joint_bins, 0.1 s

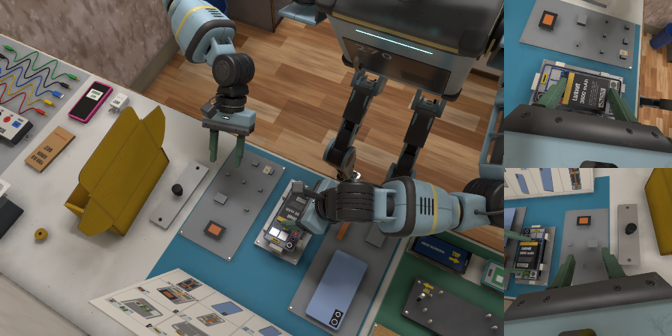R joints 143 62 -120 132 -124 57 68, 515 -242 961, 63 15 -76, 23 -97 0, 50. L joints 87 15 -56 89 -103 77 -29, 531 -52 902, 0 -62 -78, -100 -1 0, 77. Torso joints 392. Base. Camera 882 154 1836, -37 -33 -87, -50 86 -11

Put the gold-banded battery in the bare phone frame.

128 128 128 128 128 128 128 115 127 128 128 128 127 127 128 173 128 128 128 128
